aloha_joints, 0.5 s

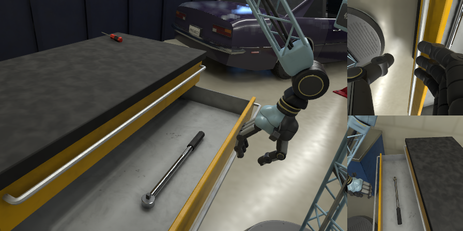R joints -3 75 14 144 26 -57 9, 361 68 956, 26 -11 -96, 89 -36 29, 42, tips 0 -34 176, 30 31 178, 0 32 178, -30 32 178. Torso joints 866. Camera 590 754 1441, 4 -87 -49, -99 -9 8
[-0.052, 1.306, 0.249, 2.519, 0.447, -0.995, 0.165, 0.28, 0.000, -0.034, 0.176, 0.030, 0.031, 0.178, 0.000, 0.032, 0.178, -0.030, 0.032, 0.178, 0.866]

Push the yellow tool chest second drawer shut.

[-0.125, 1.576, 0.231, 2.361, 0.435, -1.184, 0.219, 0.28, 0.000, -0.034, 0.176, 0.030, 0.031, 0.178, 0.000, 0.033, 0.178, -0.030, 0.032, 0.178, 0.866]
